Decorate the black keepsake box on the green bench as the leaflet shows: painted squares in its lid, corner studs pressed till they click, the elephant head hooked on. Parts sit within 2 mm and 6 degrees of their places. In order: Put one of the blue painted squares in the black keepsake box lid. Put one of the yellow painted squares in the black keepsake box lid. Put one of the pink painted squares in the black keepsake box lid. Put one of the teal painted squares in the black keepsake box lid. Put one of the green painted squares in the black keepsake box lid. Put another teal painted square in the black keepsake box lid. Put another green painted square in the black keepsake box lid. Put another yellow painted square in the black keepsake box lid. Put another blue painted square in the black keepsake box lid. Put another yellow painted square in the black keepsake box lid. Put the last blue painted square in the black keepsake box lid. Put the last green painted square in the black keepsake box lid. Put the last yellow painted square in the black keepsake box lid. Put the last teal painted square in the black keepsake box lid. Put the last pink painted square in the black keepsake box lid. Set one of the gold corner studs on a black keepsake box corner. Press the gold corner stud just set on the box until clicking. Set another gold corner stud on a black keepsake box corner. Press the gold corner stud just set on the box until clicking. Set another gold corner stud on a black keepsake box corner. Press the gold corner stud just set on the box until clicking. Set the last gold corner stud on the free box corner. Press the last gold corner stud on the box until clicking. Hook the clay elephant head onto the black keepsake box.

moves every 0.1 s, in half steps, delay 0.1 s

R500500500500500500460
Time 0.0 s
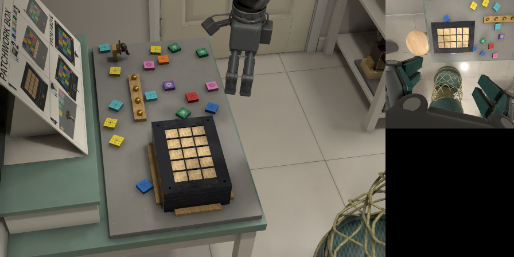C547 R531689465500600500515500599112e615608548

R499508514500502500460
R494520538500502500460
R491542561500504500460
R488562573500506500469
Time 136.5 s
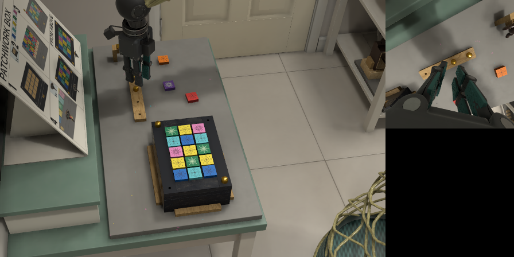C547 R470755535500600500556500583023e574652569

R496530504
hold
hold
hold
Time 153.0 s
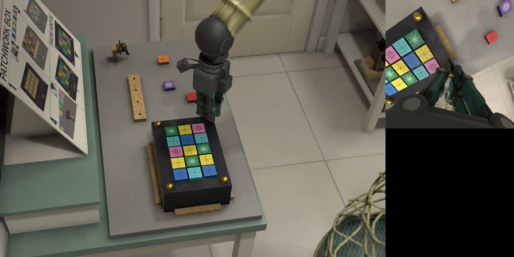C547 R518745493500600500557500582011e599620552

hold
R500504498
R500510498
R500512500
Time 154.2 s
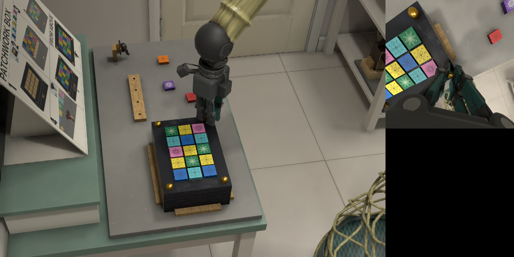C547 R518749493500600500557500582016e597621551

hold
hold
R500494498
R500486498
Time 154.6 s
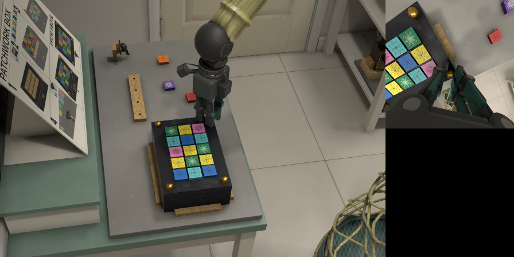C547 R518749493500600500557500582018e597621551

R502484500
R502490500
hold
R498500500500500500482
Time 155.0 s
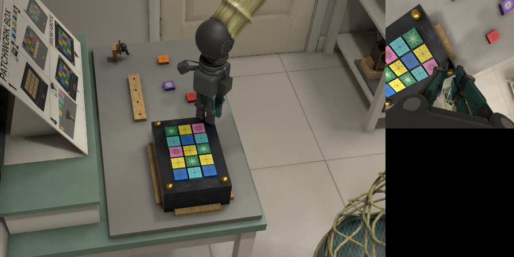C547 R519747493500600500557500582018e598620551

R500500500
hold
hold
hold
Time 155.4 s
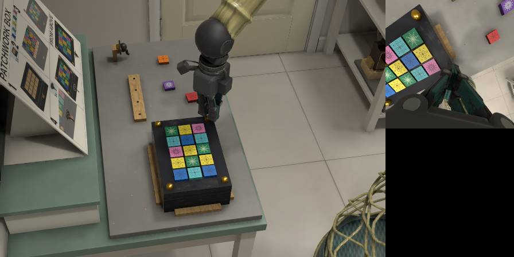C547 R518747493500600500557500582000e598620551

R500504498
R500508500
R500512500
R500516500
R500522500
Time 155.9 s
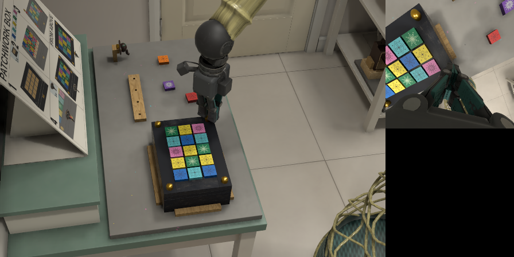C547 R518748493500600500557500582000e597620551

R500526500e488512501
R500526500e488512501
Re490510499
R500514500
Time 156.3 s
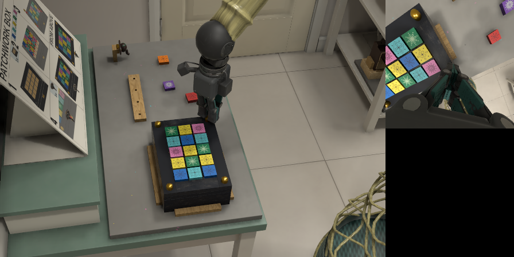C547 R518748493499600500557501582000e597621551

R500504500
R500502500
hold
hold
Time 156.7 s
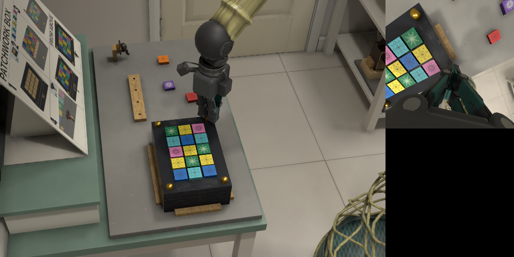C547 R518748493500600500557500582000e598621551

R500492500
R496480504500500500532
R480474529500492500500e502502532
R461478558502482502500e493516554
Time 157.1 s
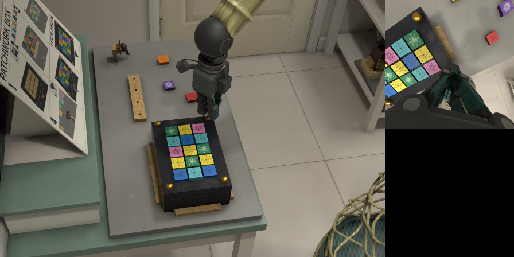C547 R518745494500600500556500583005e598620551

R442492581502476502500e486528565
R437502590500474502500e480534565
R435504592500474502500e478538565
R435506594502474502500e480540563
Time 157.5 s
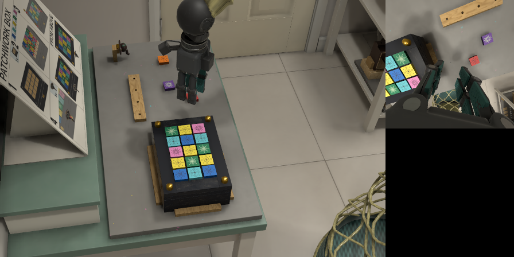C547 R505744511498600500541500591038e596625564

R435508594502472504500e479544559
R435508592502472504500e481544557
R435506592502474504500
R435506592500474504500
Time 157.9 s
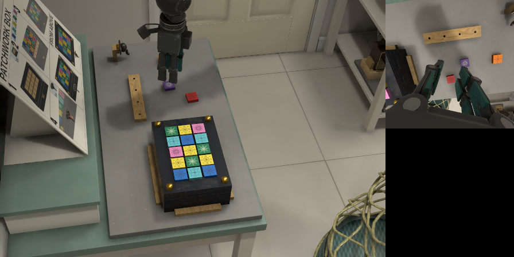C547 R490745534496600501519500598038e590637581

R435508592500474502500
R437508592502474502500e481554545
R435506592502472504500
R435506592500472504500
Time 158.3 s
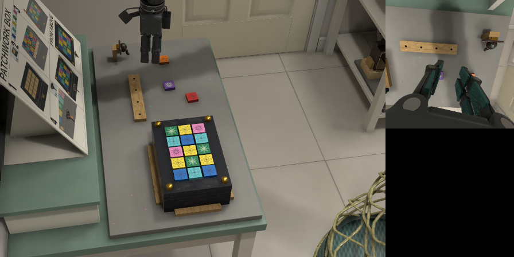C547 R478746552495600500501500600038e587646588

R439508588500474504500
R442514579500478504500
R455520559500486504500
R470524538
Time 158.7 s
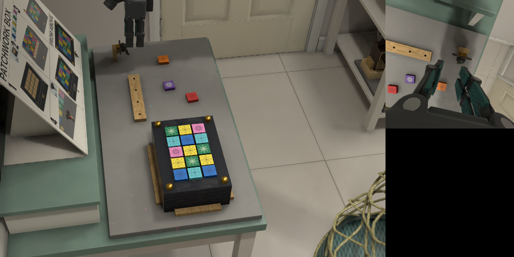C547 R465749570494600498484501599038e582658595

R487516517
hold
hold
hold
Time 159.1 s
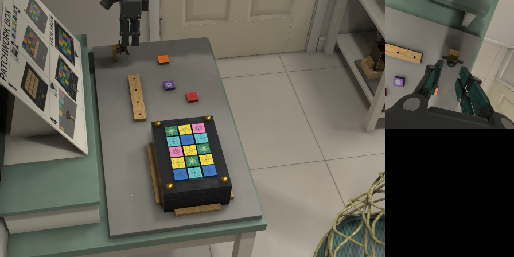C547 R462752574493600498483500598038e580662596

R498520498e496512504
R498538498500498500500e492520504
R500538500e492518502
R500526500e494512502
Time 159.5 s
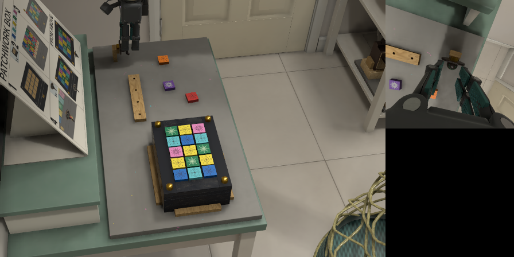C547 R462757574493600498482500598038e579664596

R502512498
R502506498
R500504500
hold
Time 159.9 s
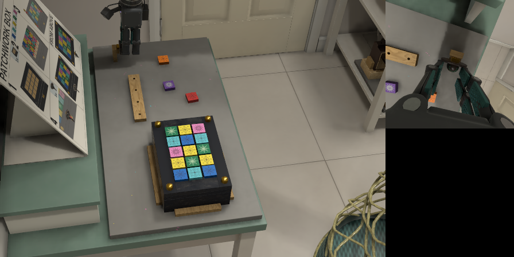C547 R462760574493600498482500598038e579666596

hold
R502498498500500500462
hold
R500500500
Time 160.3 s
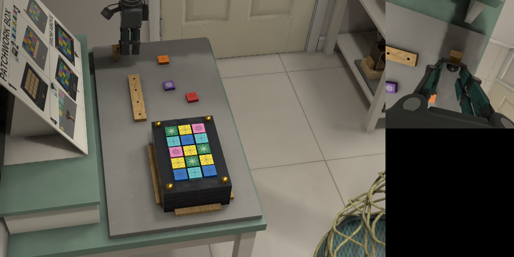C547 R462760573493600498482500598032e579666596

hold
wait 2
R500492500
R500484500
R500476498
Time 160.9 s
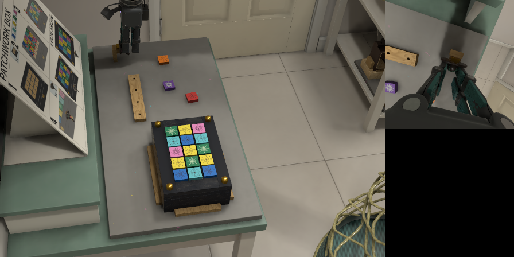C547 R462760574493600498482500598022e579665596

R504470494
R519466473
R539464448502500498500
R554468427e526452491
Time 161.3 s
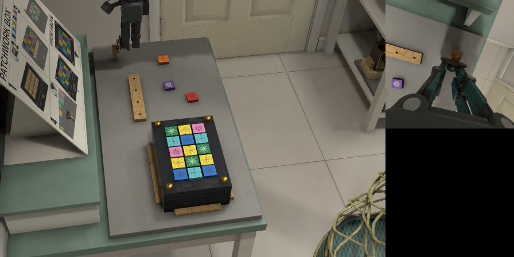C547 R463754571493600498482500598022e581661596

R561474414e526452491
R563482412e525452487
R565482412498500496500e523454481
R565482410e521456477
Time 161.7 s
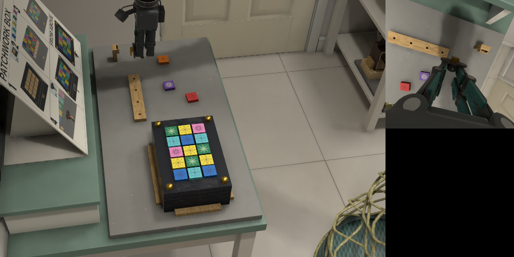C547 R476748555493600500482499598022e586650593

R565482410500500496500e519458475
R565482412e517460473
R565484412e516460469
R563482410500500498500e516462465
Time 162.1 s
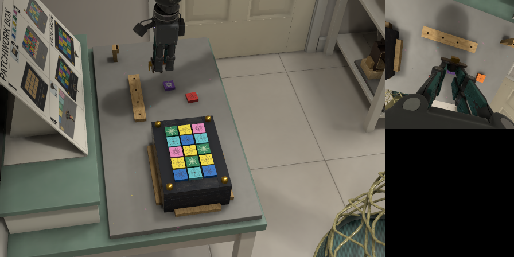C547 R490745536495600500482499598022e591641588

R563482410500500496500
R563482412
R565484412
R565482412500500498500e514468461
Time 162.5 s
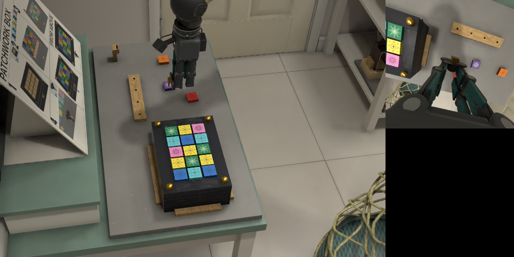C547 R505741515496600500482499598022e596630577

R563482412e512472461
R563484412500500496500
R563484412
R565482410
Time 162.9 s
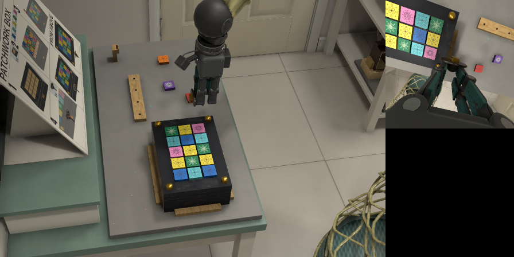C547 R517738498497600500482499598022e598625570

R563486412500500498500e513478453
R561504416
R556528423498500496500
R539558446
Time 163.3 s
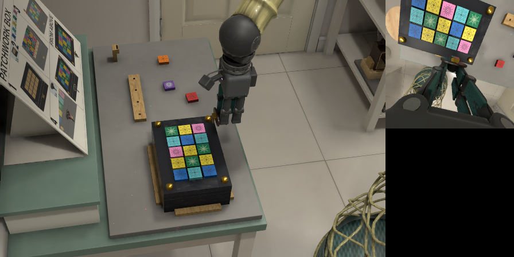C547 R531736479498600501482499598022e601619558

R520578471e468520464
R507576490e467524476
R502556498500500500500e475520485
R500528500e488510493
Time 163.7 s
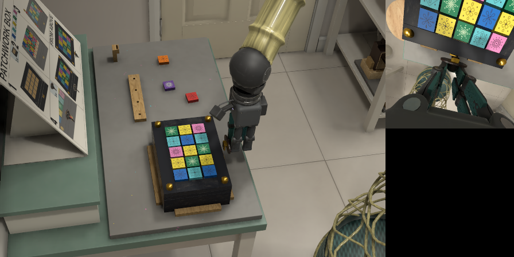C547 R537750472500600500482500598022e595622550

hold
hold
hold
R498502500
R496506500
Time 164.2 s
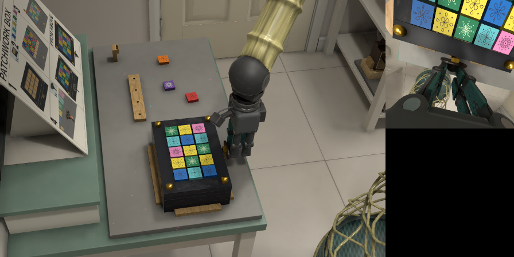C547 R537754472500600500482500598022e594624549

R496508500
R498506498
R500506498
R500508500
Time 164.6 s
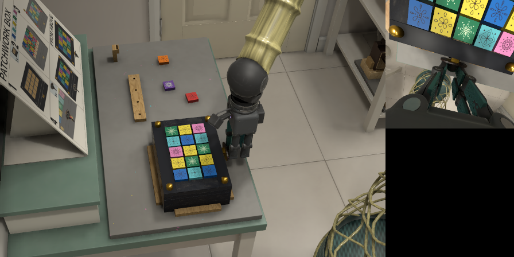C547 R536755472500600500482500598022e593624548

hold
hold
hold
R500506500
